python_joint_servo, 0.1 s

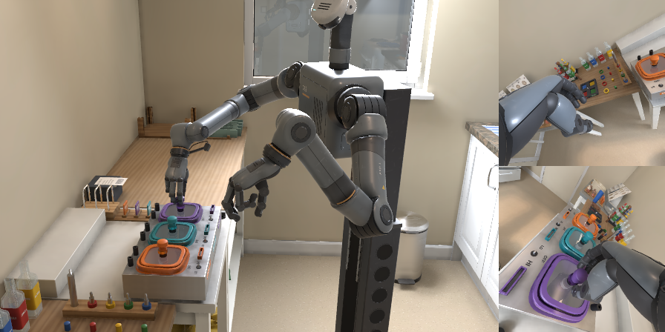R joints 28 63 -45 111 76 -49 -23, 525 -177 1012, 0 -1 -100, 44 90 -1, 35, tips 17 22 123, 26 73 125, 6 72 125, -13 40 65. L joints 6 37 29 130 46 -106 7, 455 436 1240, 0 -1 -100, -100 -1 0, 36, tips 17 -20 124, 26 -73 124, 6 -73 124, -13 -40 67. Torso joints 844. Base. Camera 734 1464 1767, -25 -90 -36, -96 26 1
right.servo_j([0.483, 1.095, -0.788, 1.938, 1.333, -0.861, -0.408])
right.gripper.move(0.035)
right.move_thumb(0.017, 0.022, 0.123)
right.move_index(0.026, 0.073, 0.125)
right.move_middle(0.006, 0.072, 0.125)
right.move_ring(-0.013, 0.040, 0.065)
left.servo_j([0.101, 0.641, 0.512, 2.269, 0.803, -1.858, 0.116])
left.gripper.move(0.036)
left.move_thumb(0.017, -0.020, 0.124)
left.move_index(0.026, -0.073, 0.124)
left.move_middle(0.006, -0.073, 0.124)
left.move_ring(-0.013, -0.040, 0.067)
torso.move(0.844)
base.move(0.000, 0.000, 0.000)

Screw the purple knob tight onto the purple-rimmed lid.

right.servo_j([0.628, 1.009, -0.799, 1.730, 1.686, -1.118, -1.015])
right.move_ring(-0.013, 0.040, 0.066)
left.servo_j([0.102, 0.642, 0.512, 2.266, 0.804, -1.857, 0.115])
left.gripper.move(0.037)
left.move_thumb(0.016, -0.021, 0.124)
left.move_middle(0.006, -0.074, 0.124)
